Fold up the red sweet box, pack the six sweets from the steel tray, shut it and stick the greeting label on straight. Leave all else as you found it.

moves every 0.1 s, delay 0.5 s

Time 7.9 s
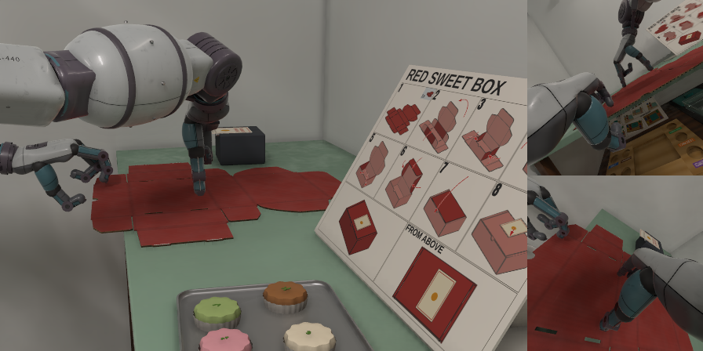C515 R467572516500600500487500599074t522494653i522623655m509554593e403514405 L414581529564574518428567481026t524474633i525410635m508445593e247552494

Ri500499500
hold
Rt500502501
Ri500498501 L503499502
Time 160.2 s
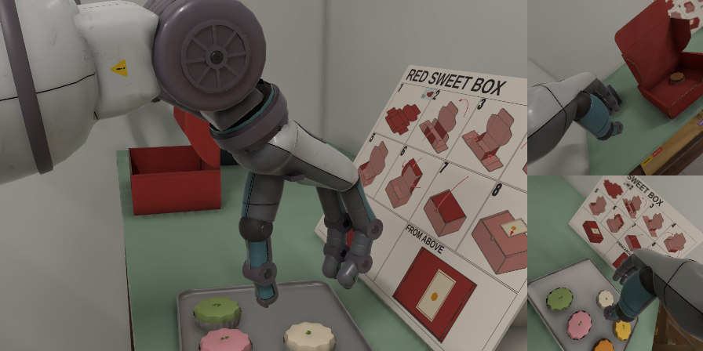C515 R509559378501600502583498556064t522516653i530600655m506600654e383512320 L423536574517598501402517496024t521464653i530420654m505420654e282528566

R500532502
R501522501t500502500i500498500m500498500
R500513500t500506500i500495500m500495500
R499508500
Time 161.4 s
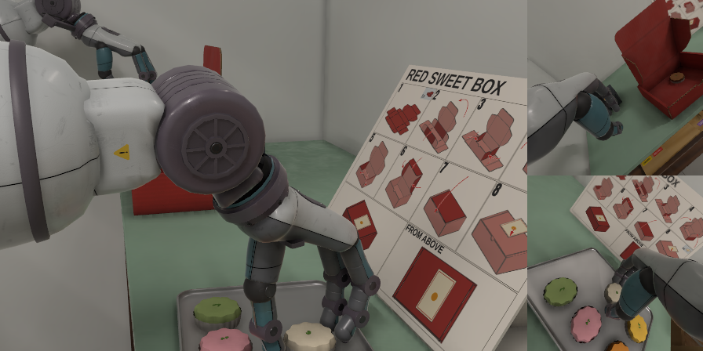C515 R509574379502600502583497555055t522521653i530596655m506596654e381516324 L423536574517598501402517496024t521464653i530420654m505420654e282528566

Rt500502500i500499500m500501500
Rt500506499i500498499m500501499
Rt500508498m500500499
Rt500510498i500494499m500496499
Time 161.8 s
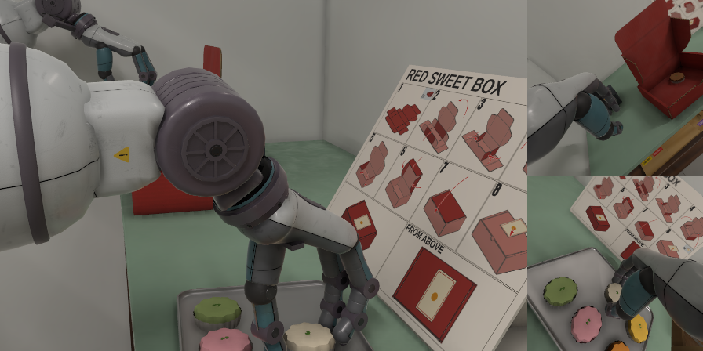C515 R509575379502600501583497555049t521523653i530592655m506593654e381516324 L423536574517598501402517496024t521464653i530420654m505420654e282528566

hold
Rt501508499
hold
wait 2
R500485500
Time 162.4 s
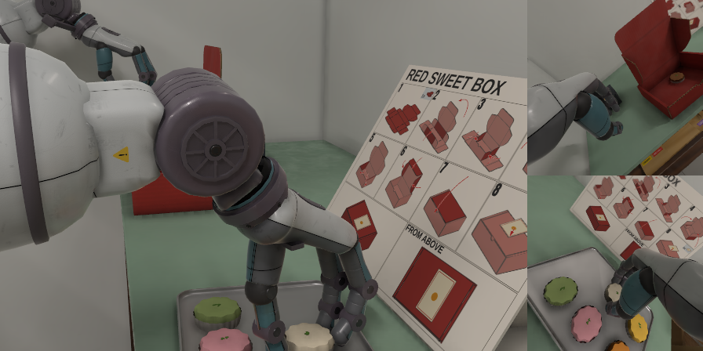C515 R509575379502600501583497555045t522525653i530590655m506591655e381516324 L423537574517598501402517496024t521464653i530420654m505420654e282528566

R499471501
R496466505499501499500
R489474513
R479482524499502500500
R472489533498504500500
R466495540498505500500
R465495542498505500500
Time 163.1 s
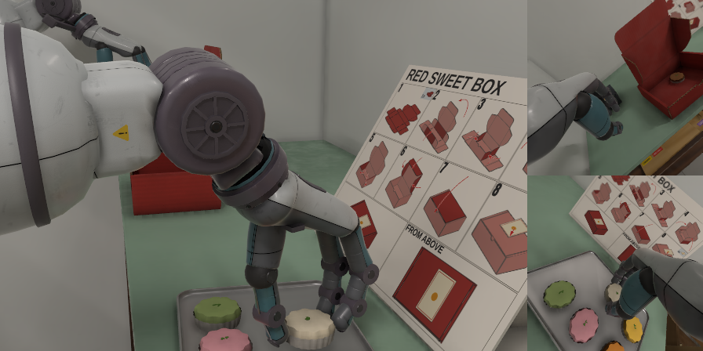C515 R509568379503600501583497555045t522525653i530590655m506591655e381515323 L423536574517598501402517496024t521464653i530420654m505420654e282528566

R464495542498505500500
R464495542498505500500
R464496542498504500500
R464497542498504500500
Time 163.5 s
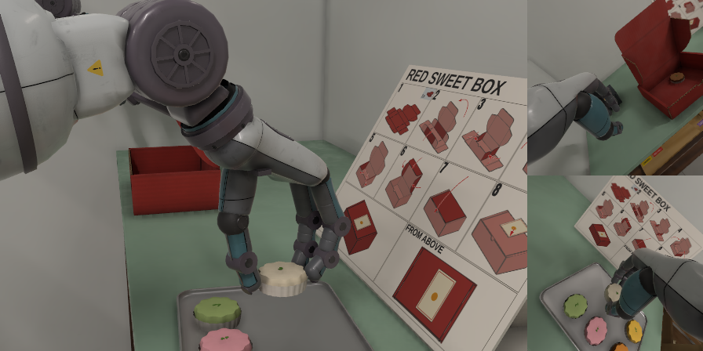C515 R501560388503600499585498552045t522525653i530590655m506590655e378516320 L423537574517598501402517496024t521464653i530420654m505420654e282528566

R465496542498505500500
R465495542498505500500
R464496542498505500500
R464496542498504500500
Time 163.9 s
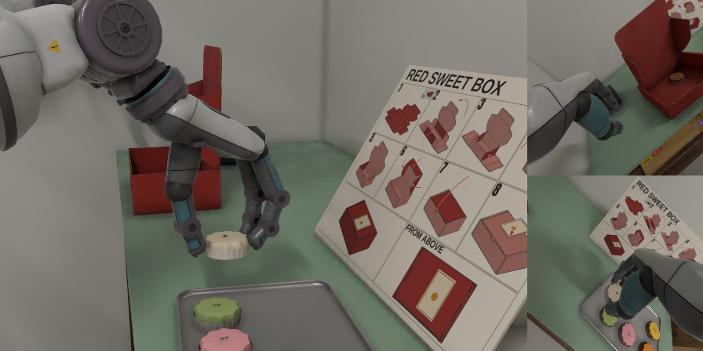C515 R485558406504600496589498545045t522525653i530590655m506590655e373523324 L423536574517598501402517496024t521464653i530420654m505420654e282528566

R464496542497504500500
R464496542497505500500
R464496542497505500500
R464496542497505500500
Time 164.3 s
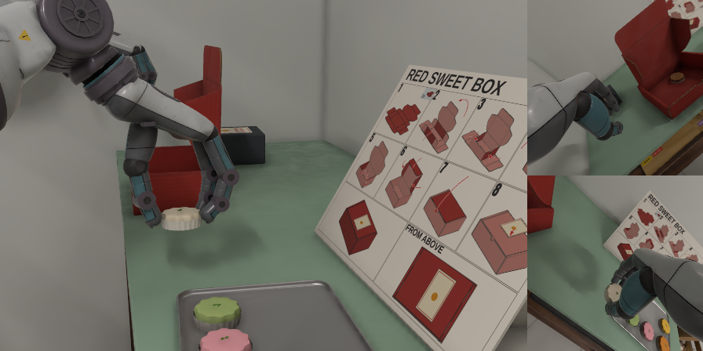C515 R470556423505600493592498539045t522525653i530590655m506590655e370530333 L423536574517598501402517496024t521464653i530420654m505420654e282528566

R465496542497504500500
R465496543498504500500e499510540
R469496543498504500500e501508542
R475497544498504500500e502506545
